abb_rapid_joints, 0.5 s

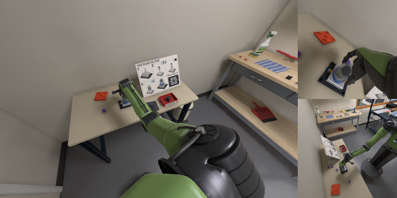R joints 38 8 68 -70 10, 687 -242 943, 0 0 -100, 97 -23 0, 23, tips -6 21 125, 35 72 125, 6 44 70, -10 41 62. Torso joints 791. Head -38 48. Camera 112 -49 1544, 53 -41 -74, -62 -79 0
MoveAbsJ [38.2,7.8,67.6,-69.5,10.4], vmax, fine, tool0;
g_MoveTo 22.7;
Set_thumb [-5.8,20.5,124.6];
Set_index [35.4,72.1,125.3];
Set_middle [6.4,44.4,69.9];
Set_ring [-9.9,40.8,61.6];
Set_torso [790.6];
Set_head [-38.0,48.0];

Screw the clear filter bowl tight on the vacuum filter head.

MoveAbsJ [38.3,7.8,67.7,-69.7,10.4], vmax, fine, tool0;
g_MoveTo 14.7;
Set_thumb [15.8,33.6,122.5];
Set_index [20.0,58.4,121.2];
Set_middle [6.5,44.4,69.6];
Set_ring [-9.9,41.3,61.3];
Set_head [-37.9,48.0];
